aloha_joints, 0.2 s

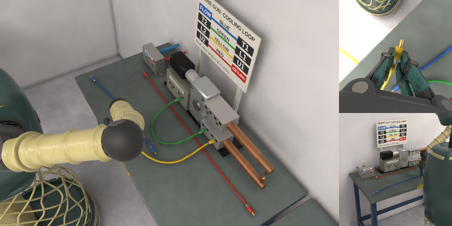R joints 133 41 32 137 -84 -51 -44, 506 -195 66, 0 0 -100, 86 50 0, 14. Torso joints 647. Camera 228 -1034 1321, 34 54 -78, 85 -52 1
[2.324, 0.724, 0.559, 2.383, -1.466, -0.886, -0.761, 0.13, 0.647]

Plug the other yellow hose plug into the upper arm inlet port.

[2.377, 0.763, 0.532, 2.303, -1.365, -0.930, -0.657, 0.00, 0.645]
